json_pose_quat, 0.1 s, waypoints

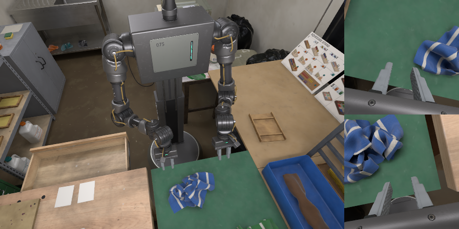R 455 -127 943, 34 -1 -94, -4 -100 0, 37. L 487 163 983, 39 -1 -92, 0 -100 1, 35. Base. Camera 858 -161 1864, -62 11 -77, 22 97 -4
{"right": {"position": [0.455, -0.127, 0.943], "rotation": [0.003, 0.985, -0.019, 0.174], "gripper": 0.037}, "left": {"position": [0.487, 0.163, 0.983], "rotation": [0.003, 0.980, 0.001, 0.197], "gripper": 0.035}, "base": [0.000, 0.000, 0.000]}

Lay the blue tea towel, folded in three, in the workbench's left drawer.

{"left": {"position": [0.500, 0.139, 0.942], "rotation": [0.004, 0.980, 0.000, 0.199]}}
